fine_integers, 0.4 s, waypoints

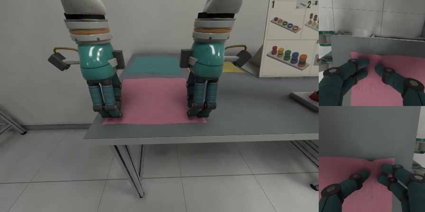R 402 -86 18, -3 0 -100, -100 -6 3, 17, tips 0 -14 145, 12 24 147, -12 17 148. L 394 110 16, -3 0 -100, 100 5 -3, 10, tips 0 14 144, 12 -12 146, -12 -14 146. Base. Head 0 40. Camera 189 0 197, 77 0 -64, 0 -100 0
40186,-8606,1752,22689,-21463,-276,1729,0,-1385,14548,1152,2424,14703,-1152,1685,14752,39371,10981,1643,-21523,-22596,323,1008,0,1396,14422,1151,-1209,14607,-1151,-1436,14636,0,0,0,10,6993

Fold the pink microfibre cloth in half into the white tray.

40460,-8653,2900,22678,-21500,-254,8938,0,-5707,14312,1152,4791,14680,-1151,4998,14605,39608,10980,2972,-21529,-22594,330,8558,0,5362,14466,1151,-4961,14593,-1151,-4882,14614,-10,4,-1,13,6992
